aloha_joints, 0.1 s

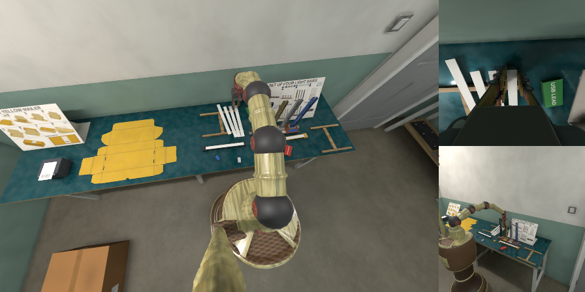R joints 6 67 14 46 0 50 -6, 837 -77 768, 5 0 -100, 0 -100 0, 23. Torso joints 250. Base. Head -9 64. Camera 43 181 1720, 42 -7 -90, -15 -99 0
[0.098, 1.166, 0.240, 0.804, 0.005, 0.874, -0.103, 0.18, 0.250, 0.000, 0.000, 0.000, -0.151, 1.121]

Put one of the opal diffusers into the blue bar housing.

[0.097, 1.132, 0.248, 0.828, 0.006, 0.876, -0.102, 0.11, 0.250, 0.000, 0.000, 0.000, -0.150, 1.121]
